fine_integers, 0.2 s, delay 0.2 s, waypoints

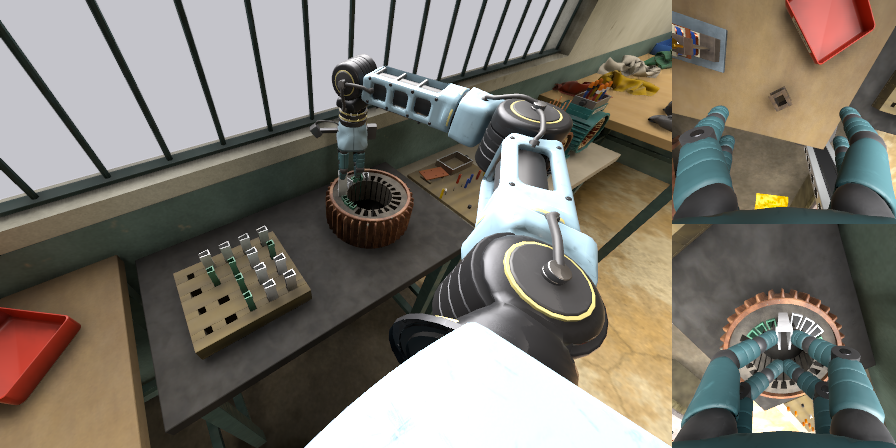R 457 -516 179, 3 -2 -100, 70 -71 3, 10, tips 19 -12 131, 19 14 131, -19 4 131, -19 -7 131. L 510 295 287, 0 0 -100, 0 -100 0, 112, tips 19 66 131, 19 -66 131, -19 -66 131, -19 66 131. Base. Head -49 46. Camera 106 -61 591, 45 -52 -72, -75 -66 0
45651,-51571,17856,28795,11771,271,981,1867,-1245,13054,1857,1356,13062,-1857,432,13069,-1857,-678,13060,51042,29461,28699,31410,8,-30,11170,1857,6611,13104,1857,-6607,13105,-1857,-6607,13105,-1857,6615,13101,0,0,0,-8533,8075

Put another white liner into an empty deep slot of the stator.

45625,-51556,14709,28930,11755,197,0,1866,-451,12737,1857,-18,12484,-1857,-945,12373,-1857,586,12457,51056,29460,28701,31409,8,-16,11170,1857,6611,13104,1857,-6607,13105,-1857,-6607,13105,-1857,6615,13101,13,4,5,-8505,8073
